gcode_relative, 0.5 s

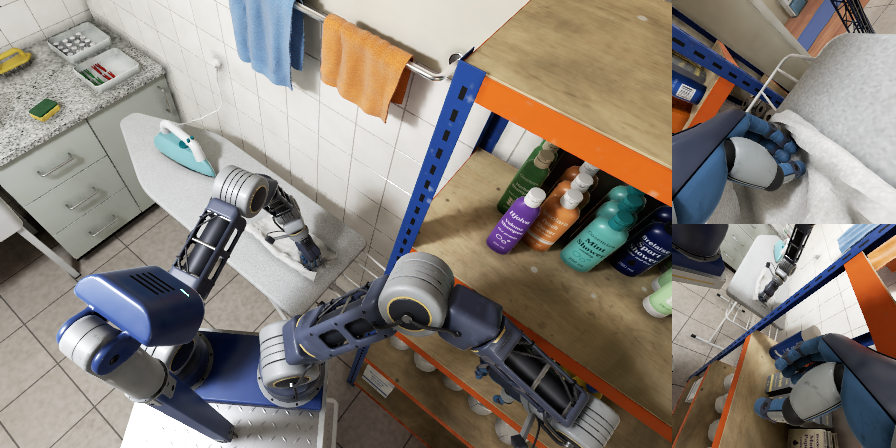R 167 -548 1249, 0 0 -100, 86 50 0, 37, tips 12 14 105, 18 64 105, 3 65 105, -11 64 102. L 591 -134 892, 0 0 -100, 63 78 0, 9, tips 13 -30 104, 17 -51 105, 3 -51 105, -11 -51 102. Camera -32 -202 2106, 54 -1 -84, 7 -100 6

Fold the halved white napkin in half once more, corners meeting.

T1 G91 G1 X0.0 Y0.0 Z0.0 A0.0 B0.0 C0.0 S37.4
T2 G91 G1 X-6.3 Y4.6 Z6.5 A0.0 B0.0 C0.0 S14.3
T2 M100 (thumb) -0.2 1.3 -0.6
T2 M100 (index) -0.5 2.3 -0.7
T2 M100 (middle) 0.0 -0.3 -1.1
